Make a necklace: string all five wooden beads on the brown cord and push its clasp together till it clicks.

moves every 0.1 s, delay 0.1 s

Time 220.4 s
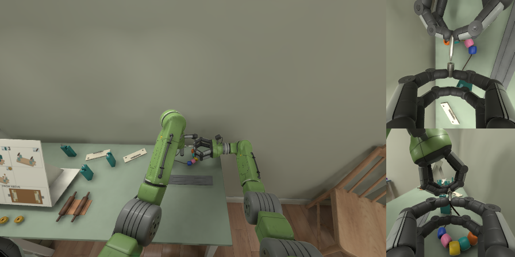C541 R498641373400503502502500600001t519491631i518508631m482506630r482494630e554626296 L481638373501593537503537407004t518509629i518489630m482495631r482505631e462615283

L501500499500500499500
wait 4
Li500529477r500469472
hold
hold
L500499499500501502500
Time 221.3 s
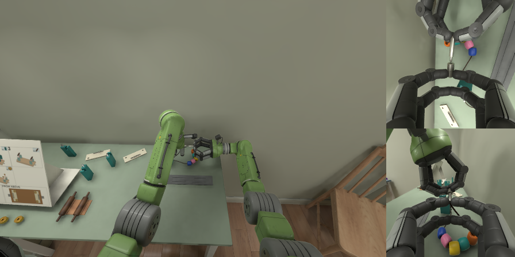C541 R498641373400503502502500600001t519491631i518508631m482506630r482494630e554626296 L482638373503593537504537407004t518509629i518489630m482495631r482505631e461615283

L501498499500502503500
L502498499500501503500
L501498499500501502500
L502499499
L502499499
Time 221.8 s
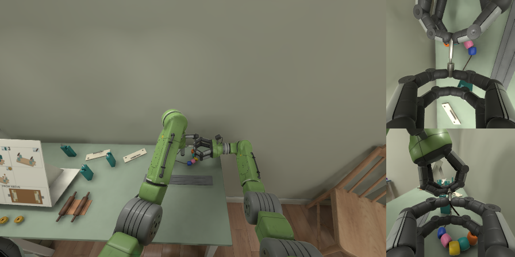C541 R498641373400503502502500600001t519491631i518508631m482506630r482494630e554626296 L482638373500593537500537407004t518509629i518489630m482495631r482505631e462614284

L503500499
L504500499
hold
hold
hold
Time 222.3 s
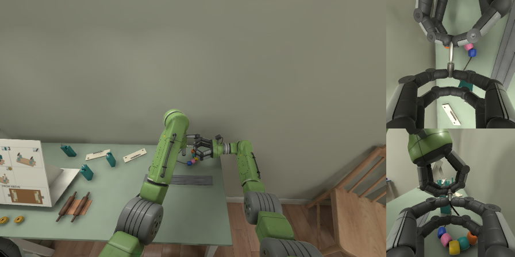C541 R499641373400503502502500600001t519491631i518508631m482506630r482494630e554626296 L483638373500593537500537407004t518509629i518489630m482495631r482505631e463614284

Rt499511493i500483489m500486491r500514491 L503499499
Rt499517488i500475481m500478483r500523483 L505499499
Rt500521483i500470474m500473476r500527476 L506499498
Rm500472476r500528476 L506499498
Ri500469473 L505499499
L505499499
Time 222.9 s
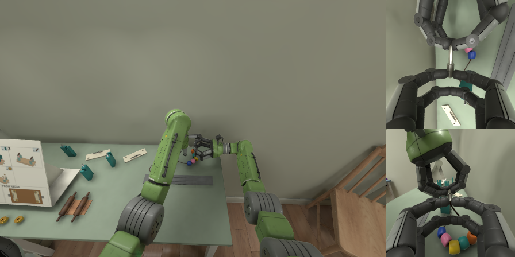C541 R499641373400503502502500600001t519491630i518509631m482505629r482495629e554626296 L485638373500593537500537407004t518509629i518489630m482495631r482505631e464614284

R497499499500500499500i500469474 L505499499
hold
hold
hold
L500499498
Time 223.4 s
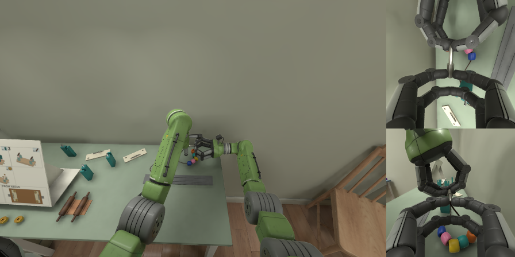C541 R499641373400503502502500600001t520491630i518509631m482505629r482495629e554626296 L486638374500593537500537407004t518509629i518489630m482495631r482505631e464614284

L497499498
L495499499
L495499499
L496500499500500501500
hold
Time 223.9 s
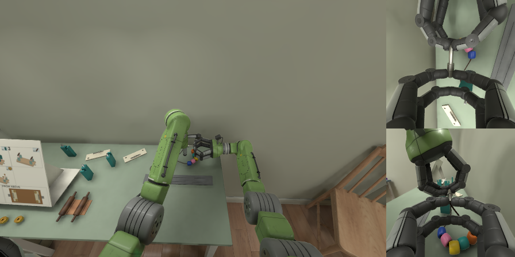C541 R498641373400503502502500600001t520491631i518508631m482505629r482495629e554626296 L485638373500593537500537407004t518509629i518489630m482495631r482505631e463614284

hold
hold
Rt498519485i500472476m500475480r500524480 Lt501483488i500527480m500528476r500472476
Rt499510492i500485488m500489491r500511491 Lt501484489i500525482m500527479r500473478
Rt499496499i500503497m500506499r500494499 Lt500485490i500524483m500525480r500475480
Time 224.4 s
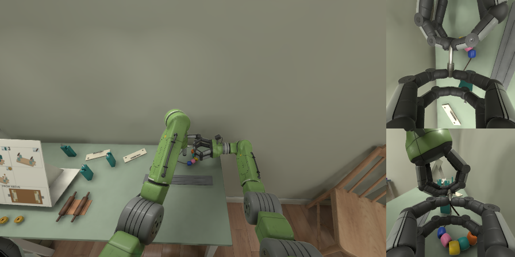C541 R498641373400504502502500600001t520491631i518508632m482505629r482495629e554626296 L484638373499593537500537407004t518509629i518489630m482495631r482505631e463614284

Rt500490500i500510499m500513501r500487501 Lt499486490i500523484m500524481r500476481
Rt499489501i500512499 Lt499486491i500522485m500523482r500476482
Rt500492500i500510501 Lt500487491m500523483r500477483
Rt500498500i500504501r500496501 Li500521485
Ri500500501 Li500521486m500522484
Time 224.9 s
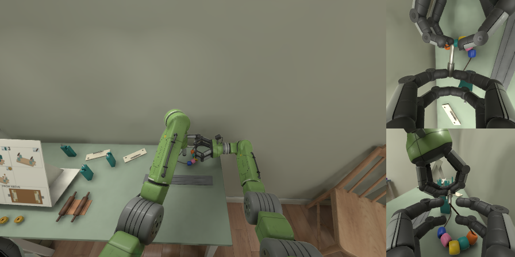C541 R499641373400503502502500600021t518481631i518518630m482516630r482483630e554626296 L484638373499593537500537407004t518510630i518489630m482495631r482505631e463614284

Rt500501500 Lr500478484
Ri500499500 Lt501487492
R503499498 Li500520486
R511499498 Lt500488492
R517498496499501498500t500495500i500506500m500506500r500494500e504497502 Le501508504
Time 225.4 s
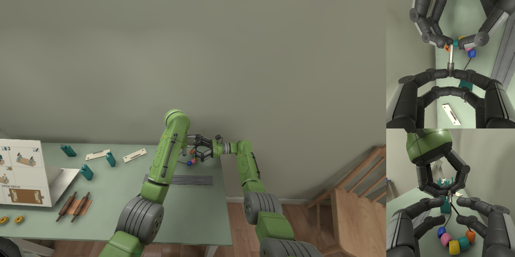C541 R499641373400503502502500600020t519482631i518518631m482518630r482482630e554626296 L484638373499593537500537407005t519510630i518489631m482495631r482505631e463614284

R519495492499504494500t500490500i500510500m500510500r500490500
R518491487499506490500t500491501 L496499502499500500500
R515487483498508488500t500495500 L487501507497500499500
R513485482498509486500 L478502513494500499500
R512486482498509485500 L469503517491500499500
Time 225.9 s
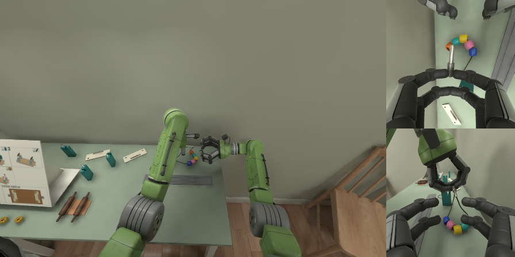C541 R508638369402516510510501599039t519473631i518527631m482527630r482473630e556629286 L482639375499594535500535406005t518510630i518489631m482495631r482505631e463615287

R512486484498508486500 L464505518489501499500
R511488485498508488500 L463508517489501499500
R508490488498506491500 L465513512490500499500
R505493491499504494500 L468519507491500499500
R503496494499502496500 L472526502491501499500
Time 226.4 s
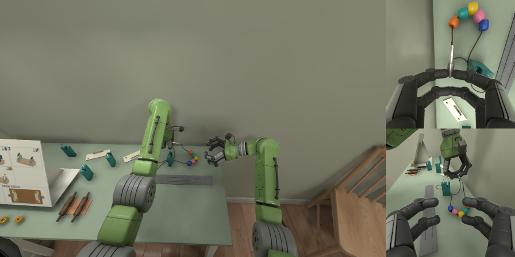C541 R515632361411539524526500596040t519472631i518528631m482528630r482472630e556631274 L464643383501599516500516401005t518510630i518489631m482495631r482505631e456606300

R501498497 L478532498492501499500
L485534495493500499500
L489532494495500500500
L494525495497500500500
L497517496
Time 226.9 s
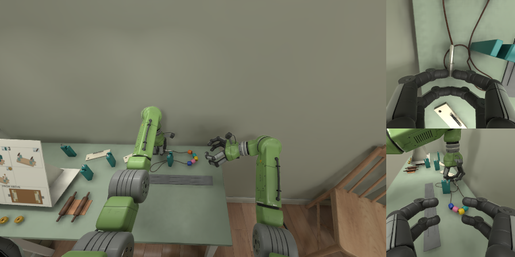C541 R516632360413543525528500596040t519472631i518528631m482528630r482472630e556631273 L454660382503600502499502400005t518510630i518489631m482495631r482505631e451607305

L499510498
L499508498
L500505499
L500503499
hold
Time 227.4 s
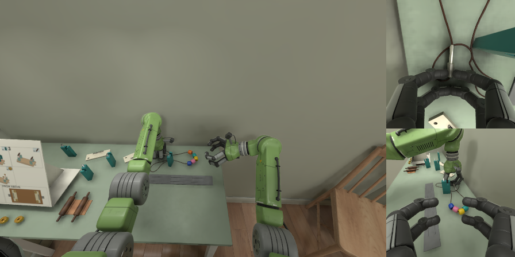C541 R516631360413543525528500596040t519472631i518528631m482528630r482472630e556631273 L453666382503600500499500400005t518510630i518489631m482495631r482505631e450610304

hold
hold
Lt500491495i500515491m500516490r500484490
Lt500497499i500505498m500505498r500495498
Lt500501500i500499500m500500501r500500501
Lt500502500m500499500r500501500
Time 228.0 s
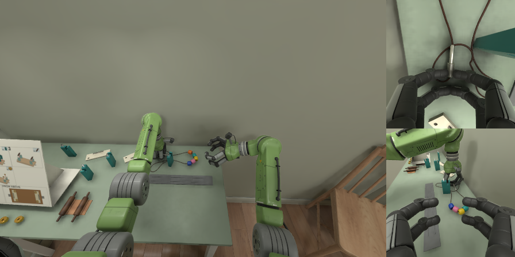C541 R516631360413543525528500596040t519472631i518528631m482528630r482472630e556631273 L453666382503600501499501400005t518510630i518489631m482494632r482505632e450610304

Lt500502499i500498500m500499499r500501499
Lt500502500i500498500m500498499r500502499
Lt500506500i500494500m500493499r500507499
Lt500508500i500492499m500489499r500512499
Lt501506500i500495499m500489499r500513499
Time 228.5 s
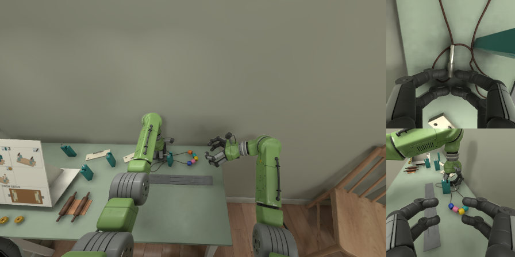C541 R516631360413543525528500596040t519472631i518528631m482528630r482472630e556631273 L453667382503600501499501400015t518515630i518485631m482490631r482509631e450610304

Lt501501500i500499500m500493500r500509500
Lm500498500r500503500
hold
Lr500499500
hold
L500497499
L500488499
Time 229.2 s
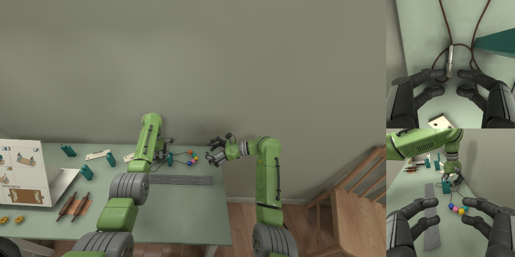C541 R516631360413543525528500596040t519472631i518528631m482528630r482472630e556631273 L453667382503600501499501400020t519518630i518482631m482482630r482519630e450610304

L500479498t500504500i500496500m500496500r500503500
L499471496500500497500t500505500i500495500m500495500r500504500
L496467494499499492500r500504500
L493464492500498487500
L492463490500497483500
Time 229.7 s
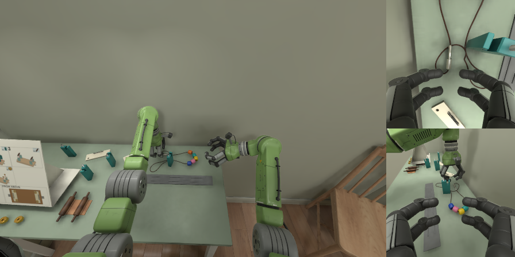C541 R516631360413542525528500596040t519472631i518528631m482528630r482472630e555631273 L452655381508600501500501400028t519522630i518478631m482478630r482522630e448605304

L491462489500497481500
L491462489500497481500
L492465490500498482500
L493470491500498484500
L495478493500498489500e488490497
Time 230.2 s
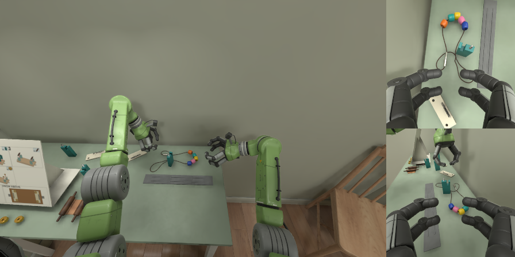C541 R516631360413543525528500596040t519472631i518528631m482528630r482472630e556631273 L449636376539592503505501400030t519523630i518477631m482477630r482523630e439594300

L497486495500499493500e493496499
L500493497e496499501
Le498499502
hold
hold
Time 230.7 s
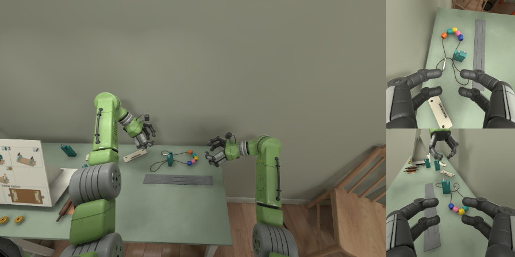C541 R516631360413543525528500596040t519472631i518528631m482528630r482472630e556631273 L448629374549587504507501400030t519523630i518477631m482477630r482523630e436591299

R501499499 L500499499
R501496499e500496501 L500496499e499498502
R500491499e500491501 L500491499e499493502
R500485499e500485501 L500484498e499486502
R500480499e500481502 L500479498e499480502
R500475499e501478503 L500475498500500500500e499476502
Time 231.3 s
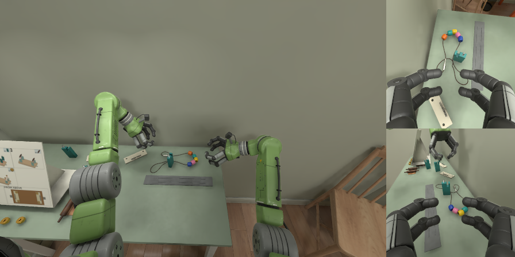C541 R516631360413543525528500596040t519472631i518528631m482528630r482472630e556630273 L448629374549587504507500400030t519523630i518477631m482477630r482523630e435591299

R500474498e500477502 L500474499e500476502
R501475499e500477502 L500475499e500476502
R501477499e500477501 L501477499e500478502
R500476499e500477502 L501477499e500478502
R500477499e500477501 L500476499e500478502
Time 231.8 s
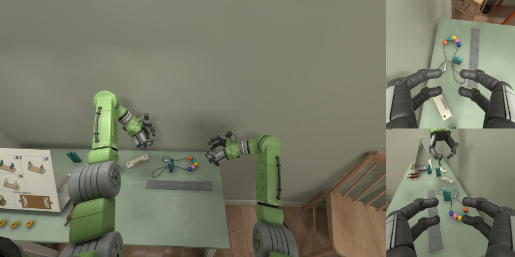C541 R516630360413543525528500596040t519472631i518528631m482528630r482472630e556630273 L448628374550587504507500400030t519523630i518477631m482477630r482523630e435590299

R500477499e500477501 L500477498e500477501
R500478498e500478501 L500478498e500478501
R500478498e500478501 L500478498e500479502
R501478499e500478502 L500478499e500479502
R501479499e500478502 L501478499e500479502
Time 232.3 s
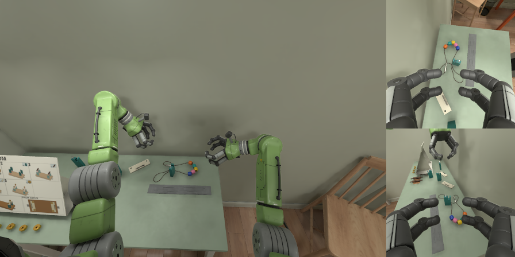C541 R516630360413543525528500596040t519472631i518528631m482528630r482472630e556629273 L448628374550587504507500400030t519523630i518477631m482477630r482523630e435589299

R500479499e500479502 L501478499e500479502
R500478499e500479502 L500478499e500479502
R500479499e500479502 L500479498e500480502
R501479499e500479501 L500479498e500480501
R500480498e500480501 L501480498e500480502
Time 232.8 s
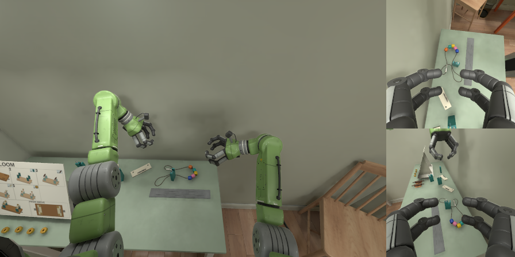C541 R516630360413543525528500596040t519472631i518528631m482528630r482472630e556630273 L448627374549587504507500400030t519523630i518477631m482477630r482523630e435590299

R500483498e500481501 L501483499e500483502
R500489499e500485500 L500489499e500488502
L500494499
hold
hold
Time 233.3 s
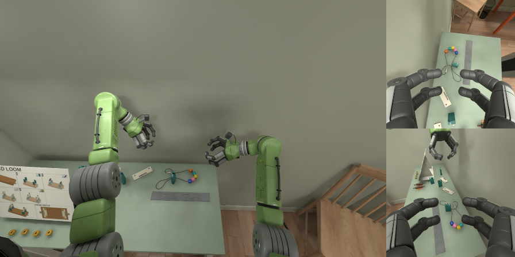C541 R516631360413543525528500596040t519472631i518528631m482528630r482472630e556630273 L448629374549587504507500400030t519523630i518477631m482477630r482523630e435591299

hold
hold
R506497499501502501500t500498500i500501500m500502500r500498500 L495496499501496498500t500501500i500498500m500498500r500502500
R512494500501504501500t500494503i500507504m500507504r500493504 L489492502503491495500t500507501i500493500m500493500r500507500
R519492500501507502500t500491508i500512511m500513511r500488511 L481486504505485491500t500512504i500487505m500487505r500513505
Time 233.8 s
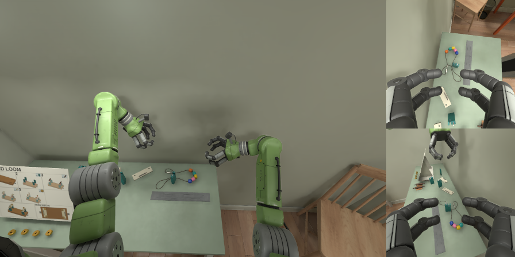C541 R516631360413542526529500596040t519472631i518528631m482528630r482472630e556630272 L447628375550586505509501400030t519523630i518477631m482477630r482523630e435591298

R523490501501509502500t500488514i500513514m500513514r500487514 L474481505506481489500t500514510i500484512m500483513r500517513
R526488501501511502500i500509510m500509511 L470478503506480488500t500513513i500489512m500489512r500511512
R527487501501511503500 L468476502507479487500i500491509m500491509r500509509
R527489500502511503500t500498502r500499502 L467474500508479486500m500497504r500503504
R528488499502511503500t500499500 L466472497508480486500
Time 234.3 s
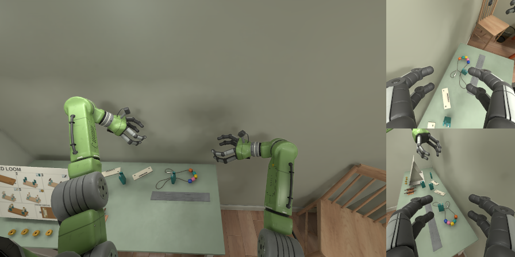C541 R527626362417539539543500590068t519459644i518543644m482543645r482457644e559631268 L436620378559575528538505407064t519540642i518460642m482460642r482540642e427594291

R528488498502511503500t500500499 L465469493508481486500i500499501
R527487497502510503500t500499500 L465467490509481486500
R525489496502510502500 L468468487509482487500t500501500
R523490496502509502500 L472471486508485488500
R517492497501506502500 L480478488506490491500
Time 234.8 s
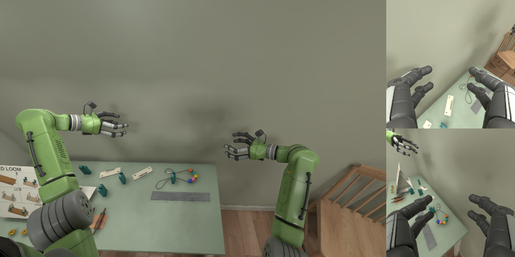C541 R543619362425533558561500579069t519457645i518543645m482543646r482457645e560632263 L415602376559551563572503431069t519542645i518457645m482457645r482543645e422598279

R511494498501504501500 L487486492504494494500
L495493497502497497500
R502500500500501500500 L499498499
hold
hold
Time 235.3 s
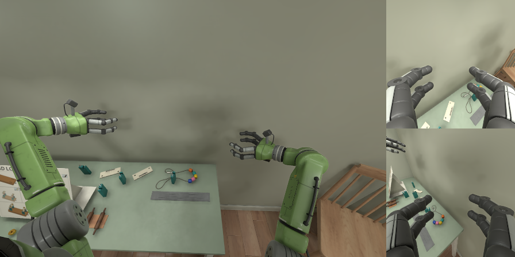C541 R549617362429531563566500575070t519457645i518543645m482543646r482457645e561632261 L409595373556541572579500439070t519543645i518457645m482457645r482543645e421599274

hold
hold
L501499498
R501499498 Le498512503
hold
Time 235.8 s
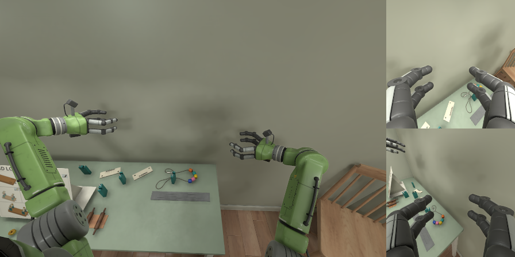C541 R549617362429531563566500575070t519457645i518543645m482543646r482457645e561632261 L409595373556541572579500439070t519543645i518457645m482457645r482543645e421599274

hold
Le499507502
hold
L501498498 B500502500
B500506500
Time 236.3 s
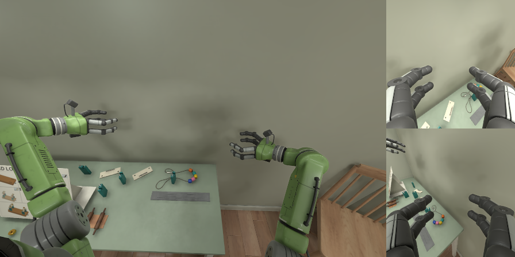C541 R549617361429531563566500575070t519457645i518543645m482543646r482457645e561632261 L409595373556541572579500439070t519543645i518457645m482457645r482543645e421601275

B500513500
B500520500
B501527501
B501534501
B501540501
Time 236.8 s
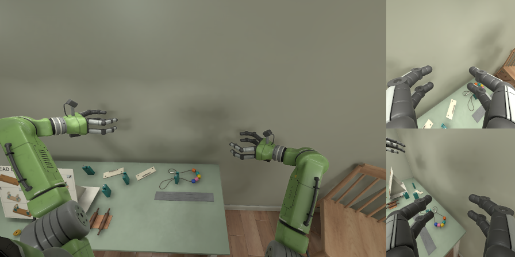C541 R548617362429530563566500575070t519457645i518543645m482543646r482457645e559632261 L408594373556541572579500439070t519543645i518457645m482457645r482543645e419601275

B500545500
B500549501
B501553501
B501557501
B501560501
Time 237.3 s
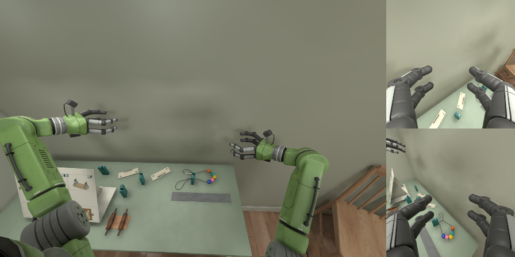C541 R549617361429531563566500575070t519457645i518543645m482543646r482457645e560632261 L409595373556541572579500439070t519543645i518457645m482457645r482543645e420601275

B501563501
B501564501
B501564501
B501564502
R501499498 B501563502
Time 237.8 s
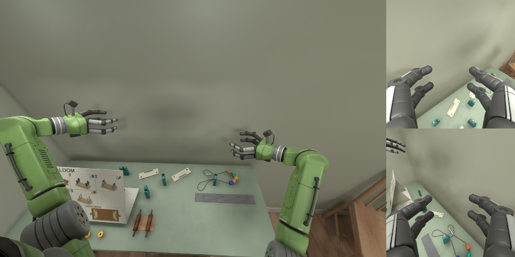C541 R549617361429531563566500575070t519457645i518543645m482543646r482457645e561632261 L409595373556541572579500439070t519543645i518457645m482457645r482543645e421601275

B500562501
B500559501
B501556501
B501552501
B501548501
